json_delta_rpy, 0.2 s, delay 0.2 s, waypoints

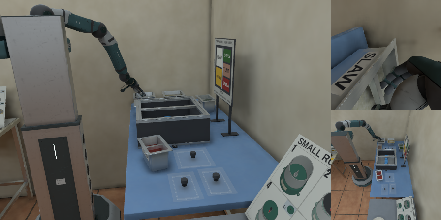R 469 -529 863, -13 -63 -76, 99 -14 -5, 30, tips 14 24 124, 23 69 126, 6 69 125. Base. Camera -1378 -323 1326, 94 -19 -30, -21 -98 -4

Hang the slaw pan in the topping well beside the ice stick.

{"arm": {"position": {"x": 0.6, "y": 0.8, "z": -9.1}, "rotation": {"roll": -0.2, "pitch": -0.3, "yaw": -0.2}, "grip": 0.30, "thumb": {"thumb_x": 0.6, "thumb_y": 2.3, "thumb_z": 0.0}, "index": {"index_x": 0.3, "index_y": -3.1, "index_z": 0.0}, "middle": {"middle_x": 0.0, "middle_y": -2.4, "middle_z": 0.0}}, "base": {"forward": 0.8, "left": 0.0, "turn_left": 0.0}}
